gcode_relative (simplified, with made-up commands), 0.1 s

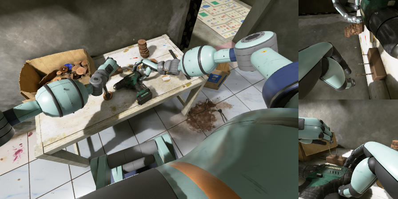R 619 -129 38, 9 69 -72, 89 27 37, 42, tips 15 14 124, 24 72 126, 6 71 126, -10 43 55. L 687 15 86, 85 22 -49, -37 90 -24, 5, tips 15 -32 125, 16 -61 126, 6 -44 74, -10 -40 66. Camera 111 -23 598, 49 -17 -85, -33 -95 0

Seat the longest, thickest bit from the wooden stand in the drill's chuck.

T1 G91 G1 X0.0 Y0.0 Z0.0 A0.0 B0.0 C0.0 S27.2
T2 G91 G1 X1.2 Y-1.2 Z-6.1 A0.6 B-0.4 C0.0 S4.7
